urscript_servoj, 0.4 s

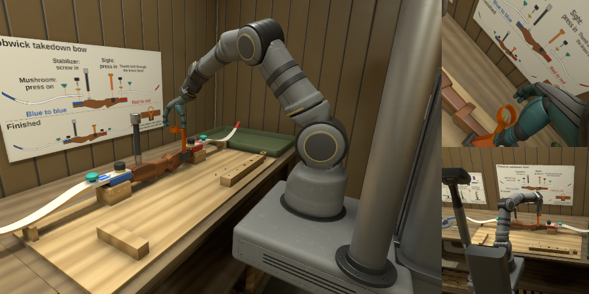R joints -8 32 -35 84 45 41 -46, 595 -119 186, -2 0 -100, 100 2 -2, 70, tips 13 -2 104, 20 81 105, 5 81 105. Torso joints 581. Base. Camera -30 577 388, 50 -82 -29, -85 -53 3
servoj([-0.1410, 0.5561, -0.6076, 1.4608, 0.7902, 0.7200, -0.7976])
rq_move(32)
set_thumb([0.013, -0.002, 0.104])
set_index([0.020, 0.081, 0.105])
set_middle([0.005, 0.081, 0.105])
set_torso([0.581])
set_base([0.000, 0.000, 0.0000])

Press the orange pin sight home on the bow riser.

servoj([-0.1548, 0.5020, -0.6561, 1.3328, 0.7015, 0.8638, -0.6850])
